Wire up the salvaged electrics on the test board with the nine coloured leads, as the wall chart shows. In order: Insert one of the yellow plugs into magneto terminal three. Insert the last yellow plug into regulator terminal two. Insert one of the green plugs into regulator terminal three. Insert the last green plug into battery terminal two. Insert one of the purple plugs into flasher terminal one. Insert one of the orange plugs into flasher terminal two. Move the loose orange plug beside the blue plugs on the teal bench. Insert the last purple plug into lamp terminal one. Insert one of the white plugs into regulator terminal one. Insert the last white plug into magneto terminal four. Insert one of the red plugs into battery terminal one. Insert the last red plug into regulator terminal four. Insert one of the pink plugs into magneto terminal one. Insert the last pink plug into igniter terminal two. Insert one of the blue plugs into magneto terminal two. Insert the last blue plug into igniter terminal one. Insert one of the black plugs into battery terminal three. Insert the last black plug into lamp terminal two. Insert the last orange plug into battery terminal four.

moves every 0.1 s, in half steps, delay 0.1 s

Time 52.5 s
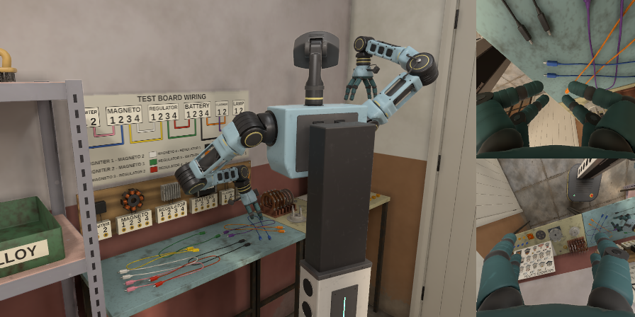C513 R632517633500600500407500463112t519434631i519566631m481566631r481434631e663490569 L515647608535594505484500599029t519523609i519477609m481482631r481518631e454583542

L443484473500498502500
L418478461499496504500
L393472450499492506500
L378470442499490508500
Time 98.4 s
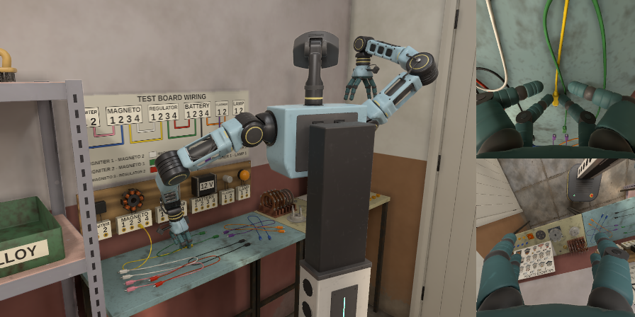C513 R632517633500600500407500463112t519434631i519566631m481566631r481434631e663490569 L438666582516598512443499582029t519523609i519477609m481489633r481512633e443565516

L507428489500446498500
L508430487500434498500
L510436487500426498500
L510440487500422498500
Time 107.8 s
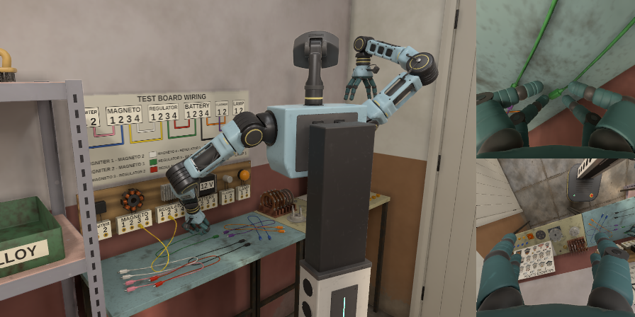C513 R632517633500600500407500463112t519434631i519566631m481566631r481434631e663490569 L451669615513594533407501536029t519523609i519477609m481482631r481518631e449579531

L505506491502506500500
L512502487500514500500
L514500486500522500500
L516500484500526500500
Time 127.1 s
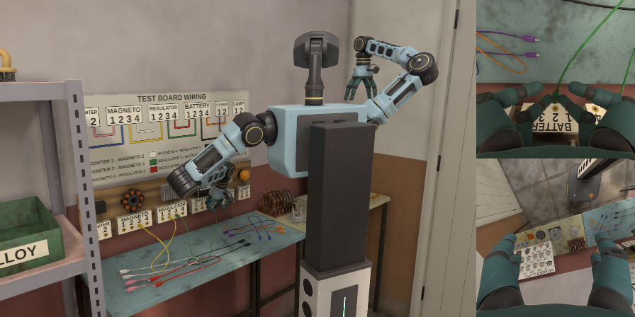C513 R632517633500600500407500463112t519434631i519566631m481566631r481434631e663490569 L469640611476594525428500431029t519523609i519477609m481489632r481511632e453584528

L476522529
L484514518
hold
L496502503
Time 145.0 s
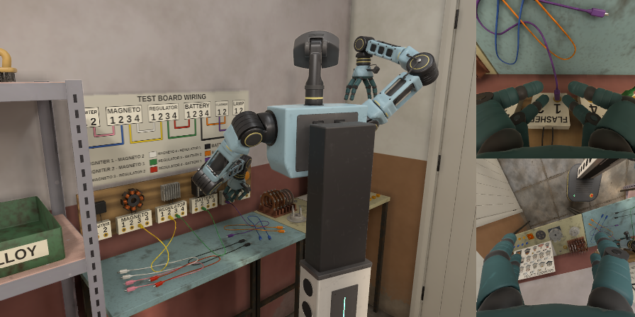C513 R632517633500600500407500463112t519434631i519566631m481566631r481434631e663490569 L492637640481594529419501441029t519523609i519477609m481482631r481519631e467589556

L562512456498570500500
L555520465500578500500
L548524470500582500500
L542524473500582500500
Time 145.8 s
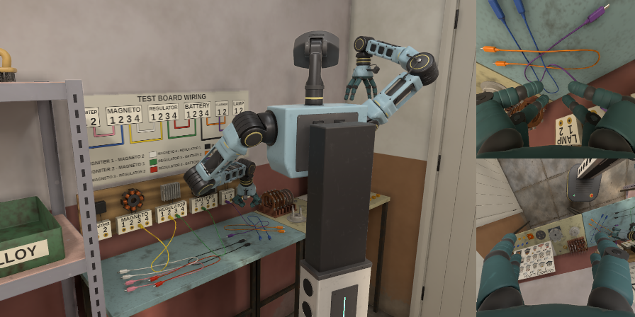C513 R632517633500600500407500463112t519434631i519566631m481566631r481434631e663490569 L508643631508594533402501522029t519523609i519477609m481482631r481519631e460586550

L532520488502582498500
L532520490502582498500
L533520492500582498500
L535520492500584500500
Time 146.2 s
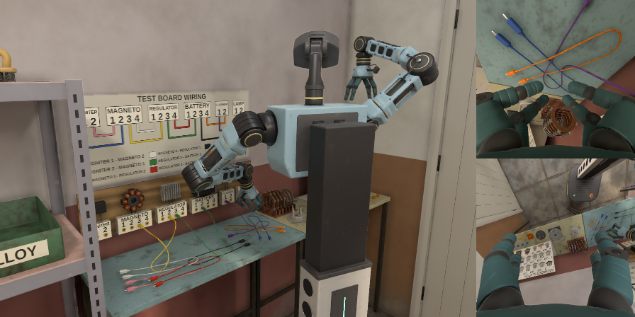C513 R632517633500600500407500463112t519434631i519566631m481566631r481434631e663490569 L513646629521594528418501558029t519523609i519477609m481482631r481519631e459584551

L539520495502584500500
L541520495502584500500
L545522494502582498500
L551522494500582498500
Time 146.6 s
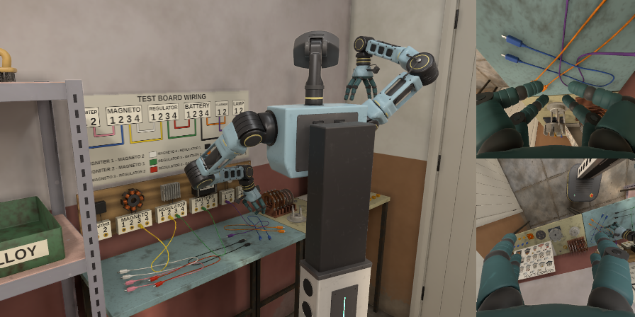C513 R632517633500600500407500463112t519434631i519566631m481566631r481434631e663490569 L519650629531594516453500588029t519523609i519477609m481482631r481519631e460583556

L558524491500580498500
L564526492500578500500
L568528489502568500500
L568528487502556500500
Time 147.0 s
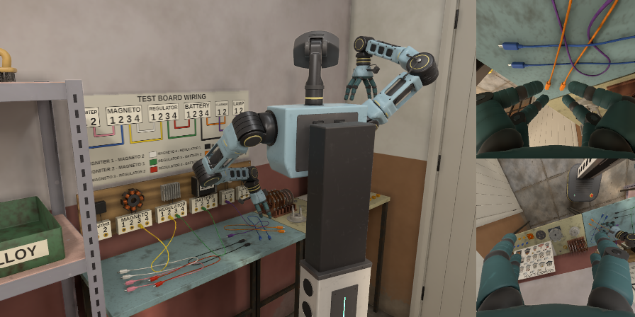C513 R632517633500600500407500463112t519434631i519566631m481566631r481434631e663490569 L528654627535594501494501600029t519523609i519477609m481482631r481519631e466583564

L558524485502536500500
L544518485
L528510489
L513506492
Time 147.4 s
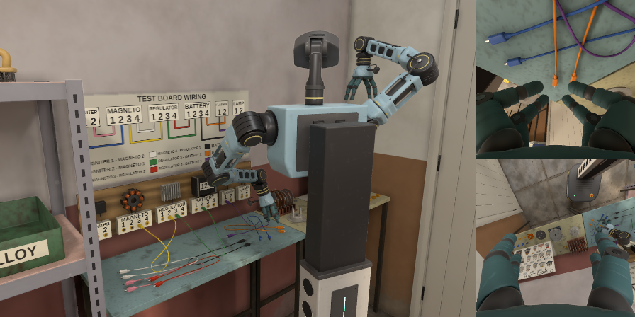C513 R632517633500600500407500463112t519434631i519566631m481566631r481434631e663490569 L537658625535594495514500599029t519523609i519477609m481482631r481519631e474584569

hold
hold
hold
L500504498
L500510498500502498500
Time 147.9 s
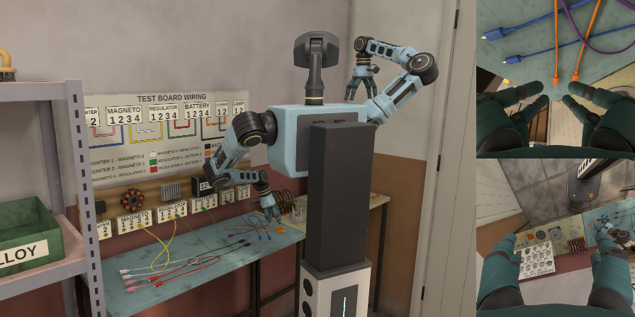C513 R632517633500600500407500463112t519434631i519566631m481566631r481434631e663490569 L539658625535594495515500599029t519523609i519477609m481482631r481519631e475585569

L502520498500504498500
L502528498500506500500
L502538498500508500500
L502544498
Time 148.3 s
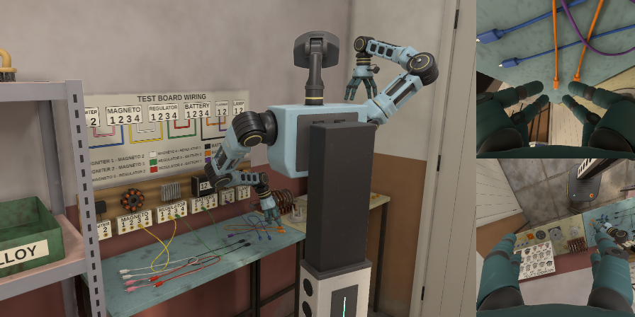C513 R632517633500600500407500463112t519434631i519566631m481566631r481434631e663490569 L539662625535593494517500599029t519523609i519477609m481482631r481519631e477586569

L502542496502504500500
L502538496
L501528496502502500500
L498520498
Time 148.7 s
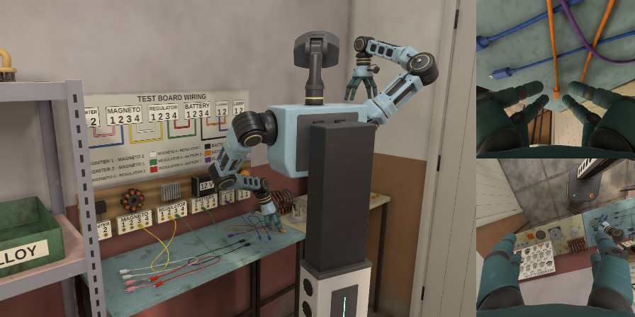C513 R632517633500600500407500463112t519434631i519566631m481566631r481434631e663490569 L540669625535593493519500598029t519523609i519477609m481482631r481519631e481588570

hold
hold
hold
L500500498
hold
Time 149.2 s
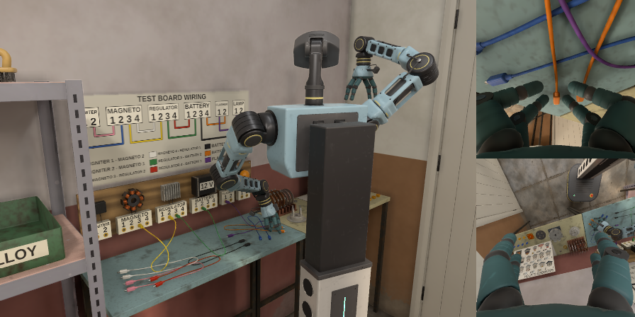C513 R632517633500600500407500463112t519434631i519566631m481566631r481434631e663490569 L540670625535593493520500598029t519523609i519477609m481482631r481519631e482588570

hold
hold
Lm500510500r500489500
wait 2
Lm500506499r500494499
Lm500510497r500491497
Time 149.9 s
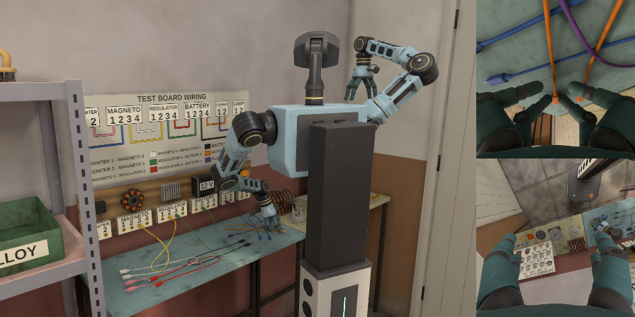C513 R632517633500600500407500463112t519434631i519566631m481566631r481434631e663490569 L540670625535593493520500598029t519523609i519477609m481487632r481512632e482588570

Lm500514496r500488496
Lm500515495r500485494
Lm500516494r500482492
Lm500518492
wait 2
L498486498
L496470498500496500500
L488450498500482500500
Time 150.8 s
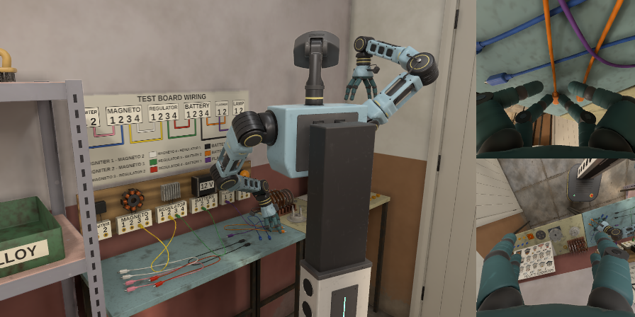C513 R632517633500600500407500463112t519434631i519566631m481566631r481434631e663490569 L540670625535593493520500598029t519523609i519477609m481489633r481511632e482588570

L478436499500466500500
L466432502500446500500
L457436503500434500500e434486463
L455446502500424498500e441488460
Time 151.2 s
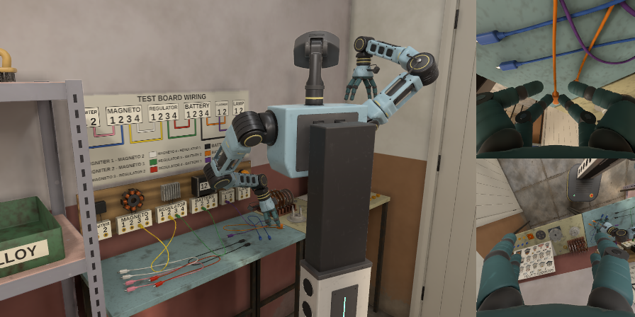C513 R632517633500600500407500463112t519434631i519566631m481566631r481434631e663490569 L536660625535594500500500600029t519523609i519477609m481489633r481511632e472586565

L457452503500420498500e451494457
L462460501500420498500
L464464501498420500500
L466468502500420500500
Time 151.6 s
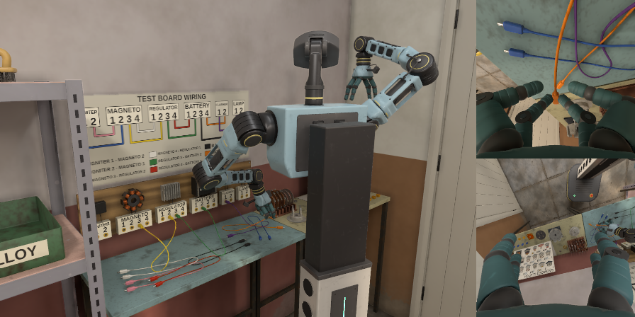C513 R632517633500600500407500463112t519434631i519566631m481566631r481434631e663490569 L530653626532593515459499591029t519523609i519477609m481489633r481511632e465585559

L467468504500420500500
L469472504500420498500
L471472506500418498500
L471474506500418500500
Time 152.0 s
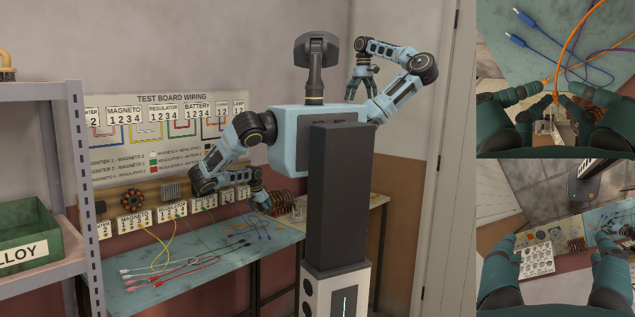C513 R632517633500600500407500463112t519434631i519566631m481566631r481434631e663490569 L525648627524593526428500569029t519523609i519477609m481489633r481511632e463586555

L473474509500418500500
L472474513500418500500
L472478513500420500500
L470478516500420500500
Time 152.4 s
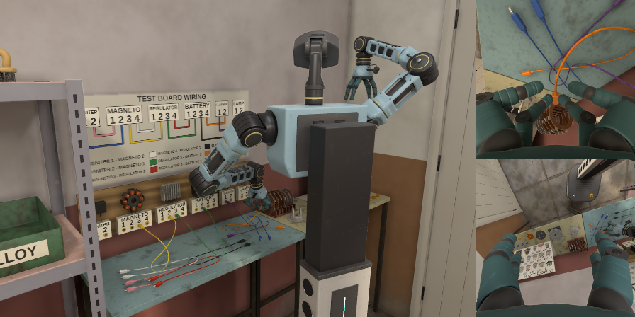C513 R632517633500600500407500463112t519434631i519566631m481566631r481434631e663490569 L520644629509593534403500525029t519523609i519477609m481489633r481511632e466589552

L467480518500420500500
L463480523500418500500
L458482527502418500500
L452488532502420502500
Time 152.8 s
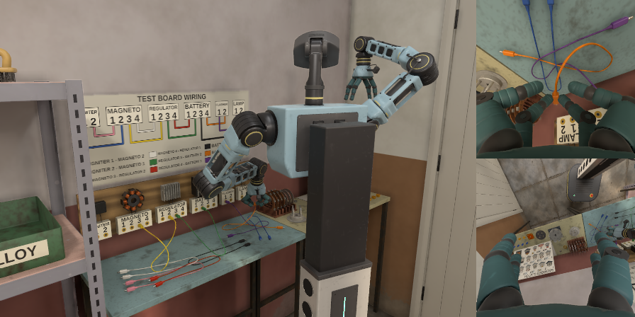C513 R632517633500600500407500463112t519434631i519566631m481566631r481434631e663490569 L515641632496594535401500487029t519523609i519477609m481489633r481511632e469591553

L443496535500426502500
L437506536500440500500
L435514536500456500500
L444518529
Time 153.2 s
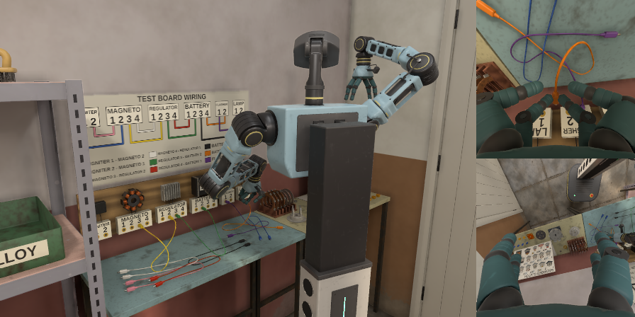C513 R632517633500600500407500463112t519434631i519566631m481566631r481434631e663490569 L505641639481594529416500446029t519523609i519477609m481489633r481511632e475592558

L457514521502488500500
L472510511
hold
hold
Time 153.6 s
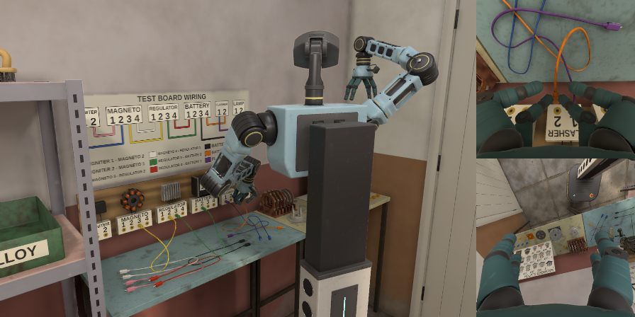C513 R632517633500600500407500463112t519434631i519566631m481566631r481434631e663490569 L499643642479594528421500439029t519523609i519477609m481489633r481511632e475592559

hold
L498500498
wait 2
L498498502
L496496503
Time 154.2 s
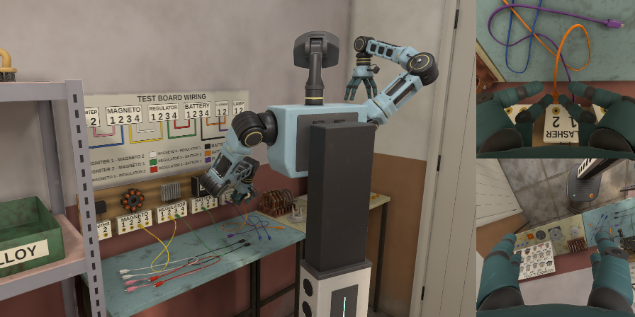C513 R632517633500600500407500463112t519434631i519566631m481566631r481434631e663490569 L498643643479593528421500439029t519523609i519477609m481489633r481511632e474592559

L493494509
L489494511498500500500
L486494512
L486494512
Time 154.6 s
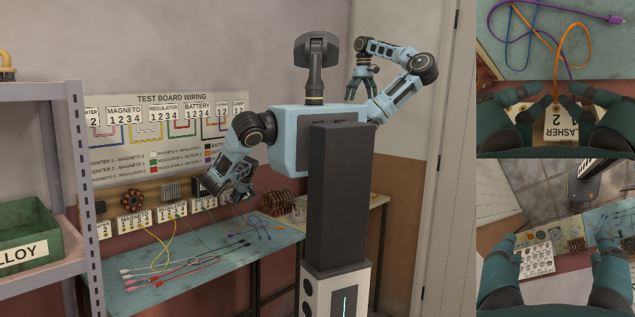C513 R632517633500600500407500463112t519434631i519566631m481566631r481434631e663490569 L496643645479594528421500439029t519523609i519477609m481489633r481511632e474591560

L486496512
L486498512
L488500513
L488500513
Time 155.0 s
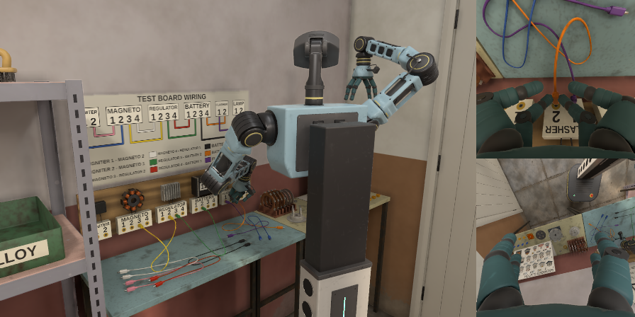C513 R632517633500600500407500463112t519434631i519566631m481566631r481434631e663490569 L495642647479594527421500439029t519523609i519477609m481489633r481511632e475590562

L488500513
L487500510
L486502512
L486504512
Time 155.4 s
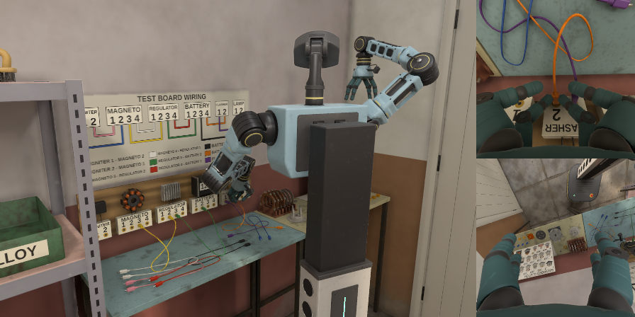C513 R632517633500600500407500463112t519434631i519566631m481566631r481434631e663490569 L493642649479594527420500439029t519523609i519477609m481489633r481511632e475589563

L486504512
L486504512
L487502510
L489502511
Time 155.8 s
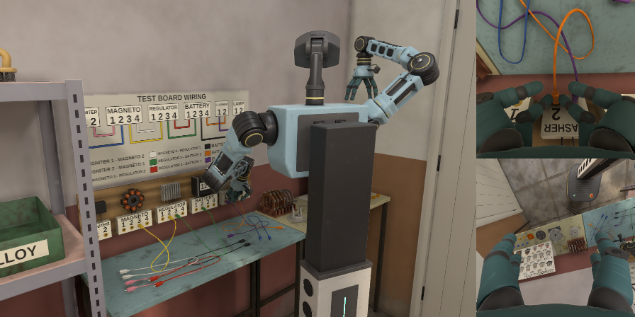C513 R632517633500600500407500463112t519434631i519566631m481566631r481434631e663490569 L492643650479594527421500439029t519523609i519477609m481489633r481511632e475589564

L491502507
L494502503
L496500501
L498500500
hold
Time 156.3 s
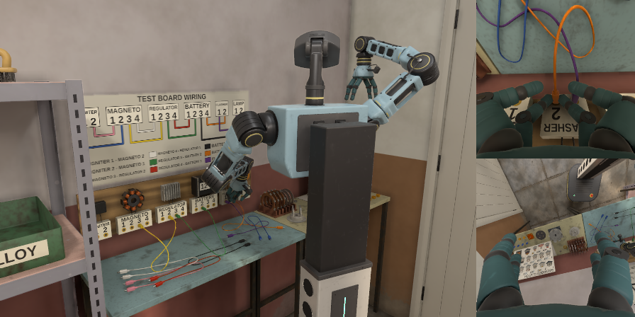C513 R632517633500600500407500463112t519434631i519566631m481566631r481434631e663490569 L492643650479594527421500439029t519523609i519477609m481489633r481511632e475589564

hold
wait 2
Lm500490500r500510500
Lr500509499
Lm500491499
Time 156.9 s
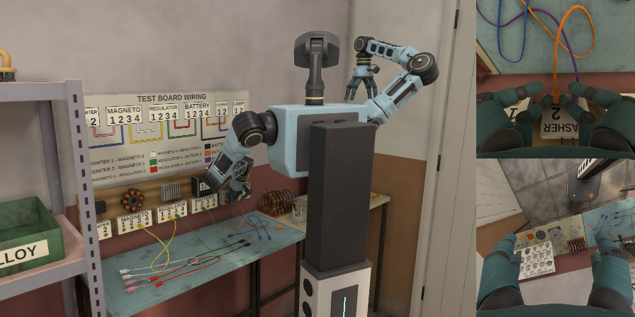C513 R632517633500600500407500463112t519434631i519566631m481566631r481434631e663490569 L492643651479594527421500439029t519523609i519477609m481487632r481514632e475589564

Lm500494499r500506499
Lm500500499r500505500
Lm500502500r500504501
Lr500502503
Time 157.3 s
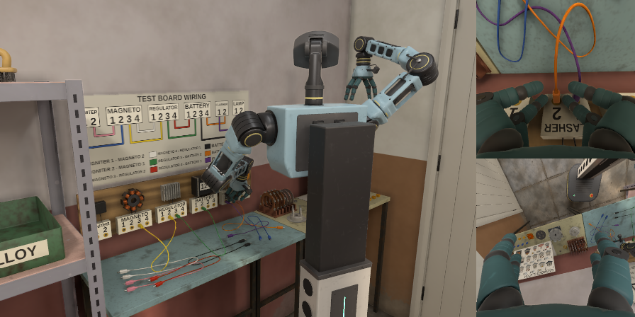C513 R632517633500600500407500463112t519434631i519566631m481566631r481434631e663490569 L492643651479594528420500439029t519523609i519477609m481480632r481519631e475589564

Lm500502501r500498503
Lr500495502
hold
Lr500498500
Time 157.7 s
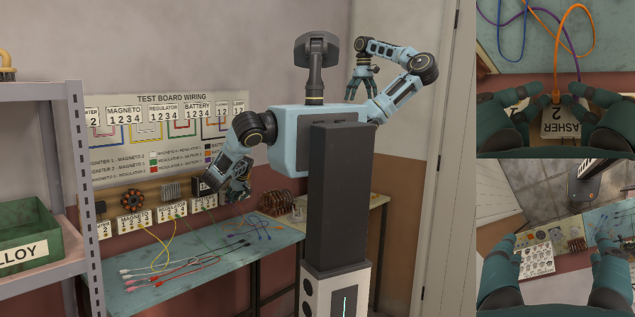C513 R632517633500600500407500463112t519434631i519566631m481566631r481434631e663490569 L492643651479594527420500439029t519523609i519477609m481482632r481516633e475589564

Lm500500499r500501499
Lr500503498
hold
Le489490505
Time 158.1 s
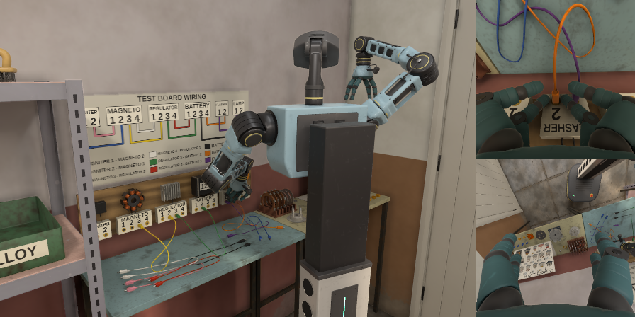C513 R632517633500600500407500463112t519434631i519566631m481566631r481434631e663490569 L492643651479594527421500439029t519523609i519477609m481482632r481517632e475589564

Le472472515
Le457454523
Le452442528
Le454434532
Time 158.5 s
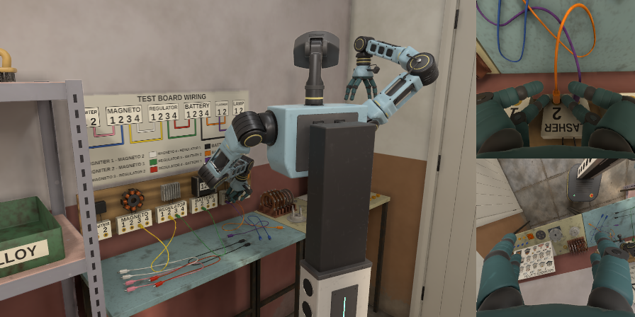C513 R632517633500600500407500463112t519434631i519566631m481566631r481434631e663490569 L492643651478594528420500439029t519523609i519477609m481482631r481518631e472586566

L499498496e460432531
L502490488e469446522
L510478481e477464509
L529462465
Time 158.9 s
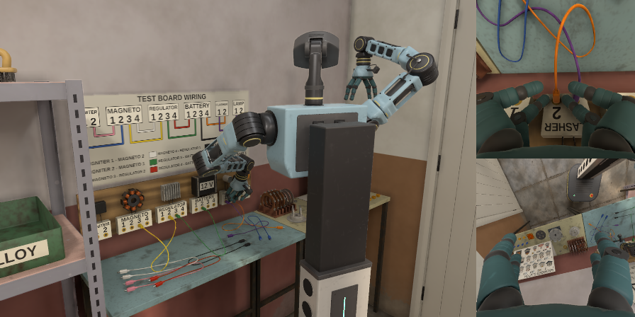C513 R632517633500600500407500463112t519434631i519566631m481566631r481434631e663490569 L492642650478594528421500439029t519523609i519477609m481482631r481518631e464574571

L551450450498496498500
L580456440497488496500
L607468437493476493500
L627484440491464491500e556520533
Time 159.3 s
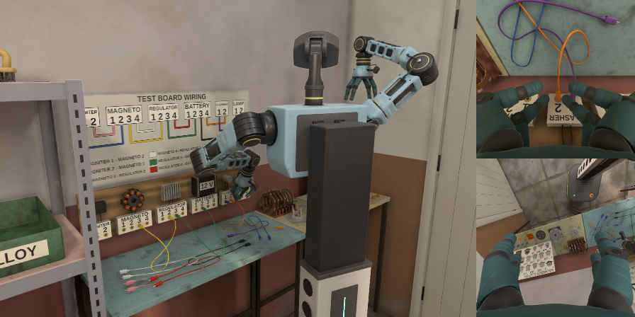C513 R632517633500600500407500463112t519434631i519566631m481566631r481434631e663490569 L503635642479594526424501435029t519523609i519477609m481482631r481518631e464574571

L634494445489456491500e574522540
L636500449487450488500
L633504453488446484500
L633512456490444483500
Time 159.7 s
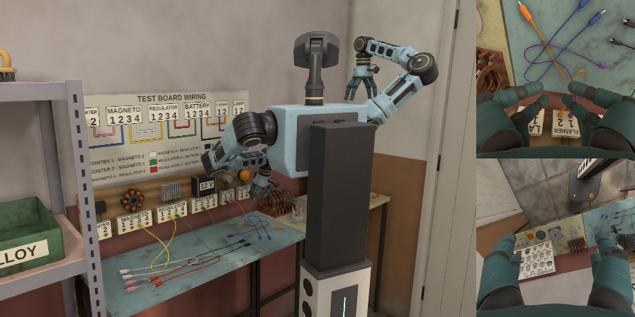C513 R632517633500600500407500463112t519434631i519566631m481566631r481434631e663490569 L524635634479597514443500418029t519523609i519477609m481482631r481518631e477578576

L630524464492446483500
L617548487494450485500
L598572508494454485500
L570590519496464487500
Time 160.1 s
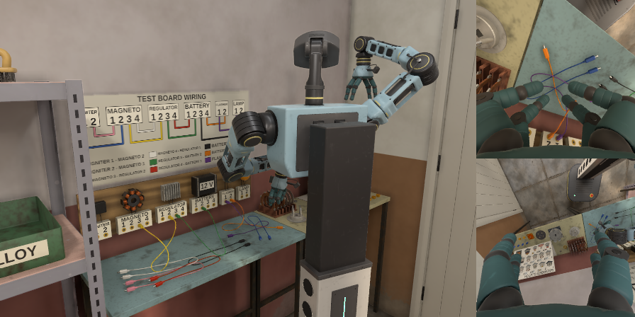C513 R632517633500600500407500463112t519434631i519566631m481566631r481434631e663490569 L543641630485599505469500405029t519523609i519477609m481482631r481518631e493584578

L544594518499474490500
L521578511501484494500
L505558505
L498536500
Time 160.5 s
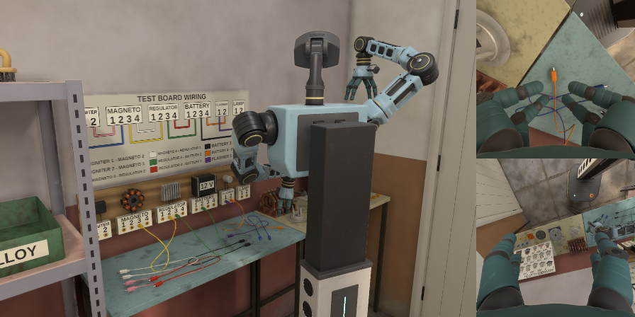C513 R632517633500600500407500463112t519434631i519566631m481566631r481434631e663490569 L549655633488599501481499402029t519523609i519477609m481482631r481518631e503585578

hold
L498508500
hold
hold
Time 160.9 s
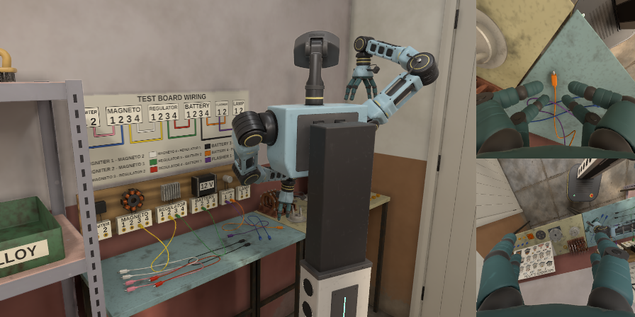C513 R632517633500600500407500463112t519434631i519566631m481566631r481434631e663490569 L549657633489599502481500402029t519523609i519477609m481482631r481518631e504586578

hold
hold
Le493490509
Le487476523
L500498498e484462532
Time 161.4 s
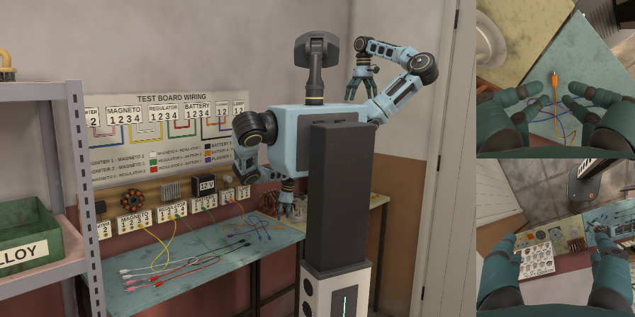C513 R632517633500600500407500463112t519434631i519566631m481566631r481434631e663490569 L549657633488599502480500402029t519523609i519477609m481482631r481518631e503585579

Le485452538
Le487448539
L498502498
L498508498500498498500
